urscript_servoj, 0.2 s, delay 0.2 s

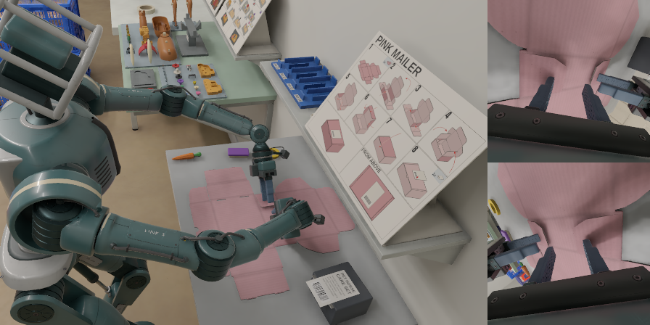R joints 75 21 -91 50 -59 60 -164, 598 -58 40, 1 62 -79, 0 -79 -62, 48. L joints 74 19 -88 49 117 -60 18, 600 44 39, 2 -61 -79, -1 -79 61, 48. Torso joints 378. Base. Camera 215 -849 981, 24 73 -64, 96 -26 6
servoj([1.3126, 0.3581, -1.5936, 0.8800, -1.0340, 1.0470, -2.8537]) # right
rq_move(145) # right
servoj([1.2885, 0.3235, -1.5358, 0.8629, 2.0362, -1.0516, 0.3118]) # left
rq_move(143) # left
set_torso([0.378])
set_base([0.000, 0.000, 0.0000])

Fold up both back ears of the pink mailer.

servoj([1.4114, 0.4485, -1.5993, 0.9895, -1.0466, 1.1213, -2.7734]) # right
servoj([1.4039, 0.4162, -1.5847, 0.9815, 2.0583, -1.1088, 0.3906]) # left
rq_move(142) # left
set_torso([0.376])
set_base([0.000, 0.000, 0.0001])
